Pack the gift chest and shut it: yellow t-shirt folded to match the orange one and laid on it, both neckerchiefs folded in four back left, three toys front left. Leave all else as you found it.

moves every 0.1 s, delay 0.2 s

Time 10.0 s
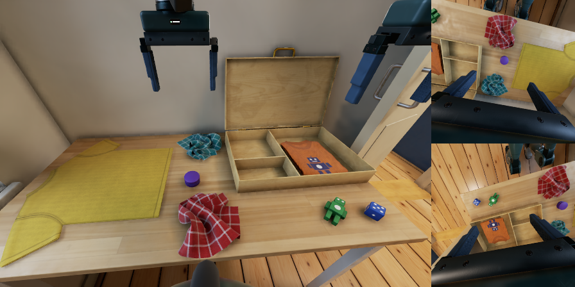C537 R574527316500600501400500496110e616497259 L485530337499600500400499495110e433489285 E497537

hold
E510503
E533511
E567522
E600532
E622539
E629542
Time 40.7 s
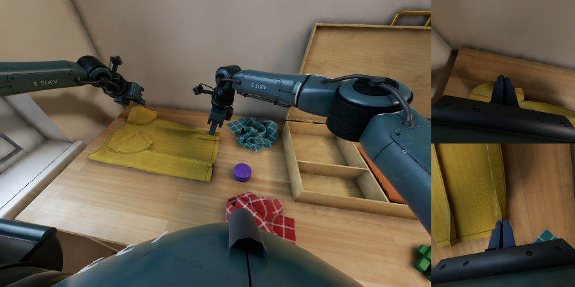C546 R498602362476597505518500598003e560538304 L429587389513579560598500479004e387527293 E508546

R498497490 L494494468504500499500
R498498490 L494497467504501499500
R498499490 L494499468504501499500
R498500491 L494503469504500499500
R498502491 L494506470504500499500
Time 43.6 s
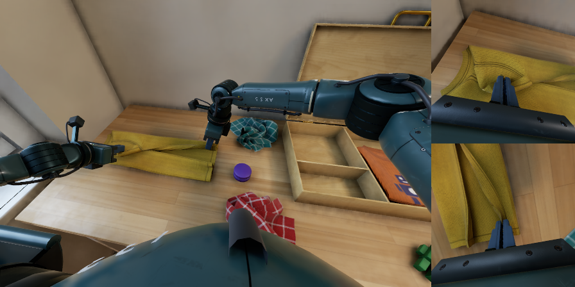C546 R495607349476597505518500598003e568537304 L420604344516564575598500479004e368545247 E508546

R500498503 L502492508
R501497503 L502489511
R501496504 L502487513
R501496505 L502486514
R501496505 L503487515
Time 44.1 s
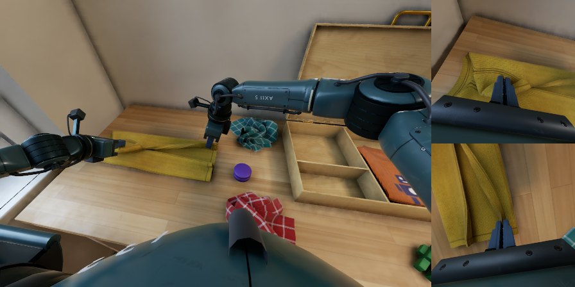C546 R495606350476597505518500598003e567537304 L421600348516564575598500479004e368544250 E508546

R501497505 L503488515
R501498505 L502491512
R500499503 L502493510
R500499502 L501497508
R501500502 L501500506
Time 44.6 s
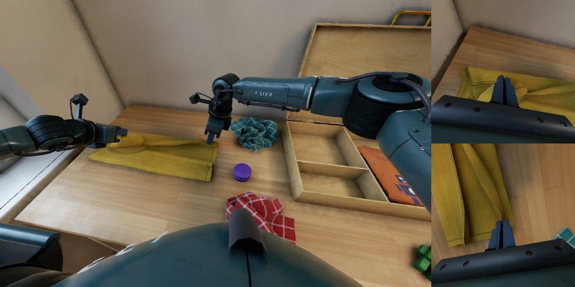C546 R496604352476597505518500598003e567536304 L422594355516564575598500479004e369542256 E508546

R501500502 L501502504
R500501502 L501502504
R500501501 L501503503
L500503502
R500501500 L500504500
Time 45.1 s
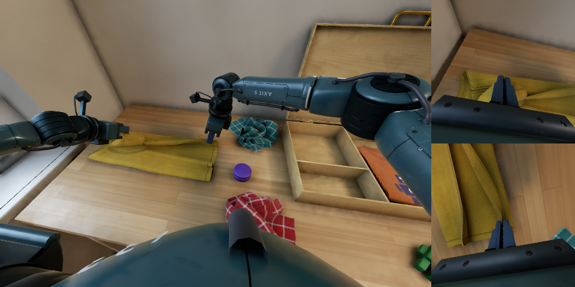C546 R496604353476597505518500598003e566537304 L423594358516564575598500479004e369541259 E508546

R500502500 L499505498
R500503498 L499508495
R500503497 L499510493
R500503497 L499511492
R499503498 L498511492
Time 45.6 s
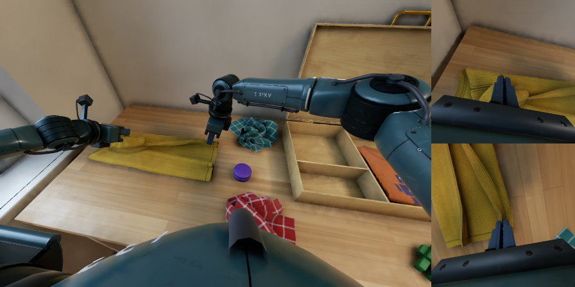C546 R496605353476597505518500598003e566537304 L422597357516564575598500479004e369541259 E508546

R499503498 L498510492
R499503497 L498509492
L499507494
R500501499 L499504496
R500501499 L500502498
